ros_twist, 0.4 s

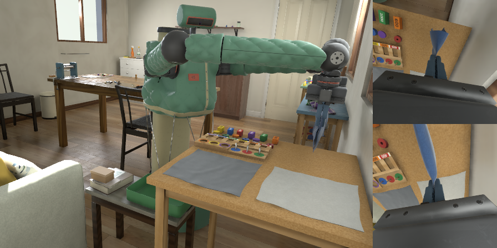R 962 -98 927, 0 0 -100, 89 46 0, 3. L 890 41 948, 0 0 -100, 88 47 0, 2. Base. Camera 1428 -952 1151, -79 55 -28, 56 83 5

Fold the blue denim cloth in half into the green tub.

right_twist: {linear: {x: 0.000, y: 0.000, z: 0.021}, angular: {x: 0.00, y: 0.00, z: 0.00}}
right_gripper: {position: 0.000}
left_twist: {linear: {x: 0.001, y: 0.000, z: 0.022}, angular: {x: 0.00, y: 0.00, z: 0.00}}
left_gripper: {position: 0.000}
cmd_vel: {linear: {x: 0.000, y: 0.000}, angular: {z: 0.000}}
